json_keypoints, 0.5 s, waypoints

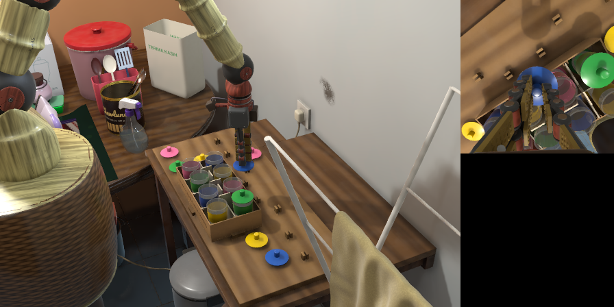R 577 167 171, 1 0 -100, -41 -91 0, 13. Base. Camera 253 -1132 1085, 18 81 -56, 97 -25 -5
{"arm": {"points": [576.2, 167.9, 291.0, 583.6, 182.3, 171.0, 570.3, 152.5, 171.0]}, "base": [0.0, 0.0, 0.000]}

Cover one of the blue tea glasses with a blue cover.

{"arm": {"points": [522.9, 273.4, 294.4, 527.9, 286.4, 174.4, 516.7, 260.7, 174.5]}, "base": [0.0, 0.1, 0.000]}
